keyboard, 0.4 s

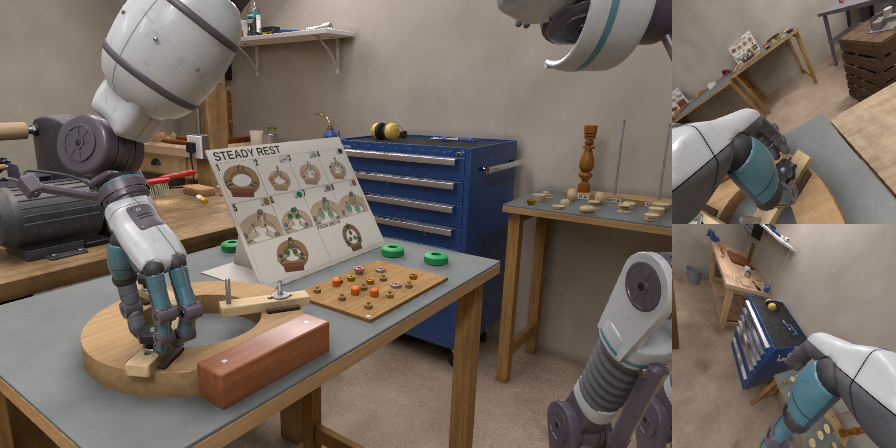R 532 -200 1515, 0 100 0, -5 0 100, 119, tips 21 -14 152, 30 130 154, 6 130 155. L -236 293 623, -1 100 1, -80 -1 60, 51, tips 21 -22 153, 34 -93 155, 9 -93 154. Base. Camera 373, 0 24 97, 100 0 0

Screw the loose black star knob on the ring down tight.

L> a1 r1 w2 q42
